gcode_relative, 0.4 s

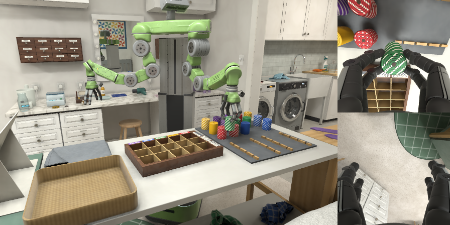R 180 -559 172, 0 0 -100, 100 2 0, 126, tips 18 -74 147, 18 74 147, -18 74 147, -18 -74 147. L 351 427 165, -1 1 -100, 73 69 0, 33, tips 19 25 146, 18 -24 146, -18 -26 146, -18 26 146. Base. Camera 1583 441 535, -92 -28 -27, -28 96 -1

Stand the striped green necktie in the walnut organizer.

T1 G91 G1 X0.2 Y-0.3 Z-0.2
T2 G91 G1 X63.1 Y-67.7 Z0.0 A0.0 B0.0 C0.0 S18.4
